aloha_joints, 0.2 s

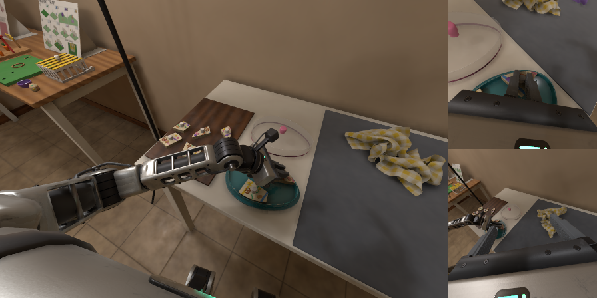R joints -15 60 72 120 -70 90 -15, 325 -406 385, 75 49 -44, 54 -84 0, 110. L joints 33 25 -59 105 -139 47 0, 437 -61 44, 39 -70 -59, -88 -48 0, 14. Torso joints 407. Base. Head 17 49. Camera 114 22 477, 62 19 -76, 29 -96 0
[0.569, 0.429, -1.033, 1.839, -2.433, 0.816, 0.003, 0.13, -0.256, 1.040, 1.263, 2.087, -1.218, 1.575, -0.268, 1.00, 0.407, 0.000, 0.000, 0.000, 0.294, 0.860]

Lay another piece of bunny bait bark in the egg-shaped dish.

[0.562, 0.428, -1.036, 1.828, -2.436, 0.804, -0.004, 0.08, -0.256, 1.040, 1.263, 2.087, -1.218, 1.575, -0.268, 1.00, 0.407, 0.000, 0.000, 0.000, 0.293, 0.860]
